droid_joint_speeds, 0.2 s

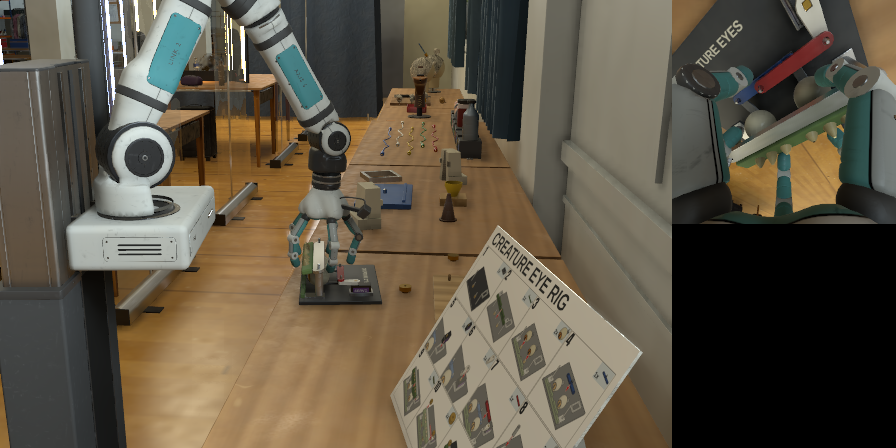R joints -29 18 131 4 34 -155, 386 192 68, -7 1 -100, -100 -1 7, 107, tips 0 -61 146, 58 -19 147, 36 50 147, -36 50 147, -58 -19 147. Torso joints 656. Base. Camera 401 -1312 551, 1 96 -26, 100 -1 0

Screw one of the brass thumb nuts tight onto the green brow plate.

[0.01, -0.14, -0.01, -0.02, 0.14, 0.01, 0.33, 0.000, 0.000, 0.000, 0.000, 0.000, 0.000, 0.000, 0.000, 0.000, 0.000, 0.000, 0.000, 0.000, 0.000, 0.000, 0.000, 0.000, 0.000, 0.00]
